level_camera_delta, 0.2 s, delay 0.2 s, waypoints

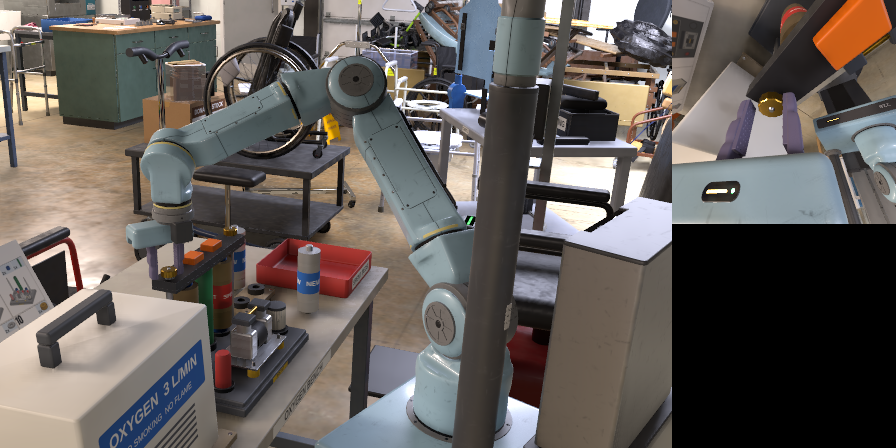R -259 495 1184, 1 100 0, 81 -1 58, 34. Base. Camera 735, 1 32 95, 100 -4 0

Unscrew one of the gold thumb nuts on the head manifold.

R504500496500529500499 B500500500
